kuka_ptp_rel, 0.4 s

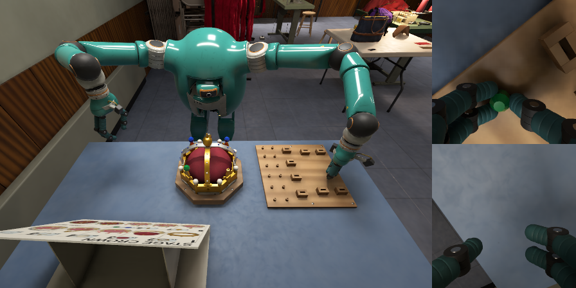R joints 111 81 -68 104 104 -97 71, 495 -270 972, -1 0 -100, 94 -34 -1, 40, tips 0 -29 145, 12 28 146, -12 28 146. L joints 100 95 -92 83 -75 72 -27, 498 522 828, -1 1 -100, 83 -56 -1, 9, tips 0 12 145, 12 -14 146, -12 -13 146. Torso joints 393. Base. Camera 988 157 1421, -71 -10 -70, -12 99 -2

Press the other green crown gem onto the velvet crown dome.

R: GRIP(39.7)
L: PTP_REL {A1 1.45, A2 0.61, A3 1.01, A4 0.60, A5 -0.22, A6 2.37, A7 0.63}
L: GRIP(0.0)
